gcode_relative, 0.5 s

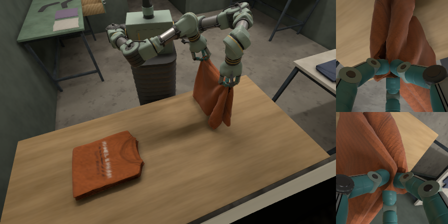R 298 288 352, -13 46 -88, -22 85 48, 4, tips 0 -12 145, 2 4 146, -13 3 143. L 522 349 351, -13 17 -98, 24 -95 -20, 2, tips 0 5 145, 6 -7 147, -12 -5 143. Base. Camera 1071 14 893, -61 5 -79, 11 99 -2

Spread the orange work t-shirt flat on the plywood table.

T1 G91 G1 X-2.1 Y4.6 Z7.1 A-0.5 B-0.1 C0.1 S25.9
T2 G91 G1 X-2.1 Y5.1 Z7.4 A0.0 B0.0 C0.0 S28.6
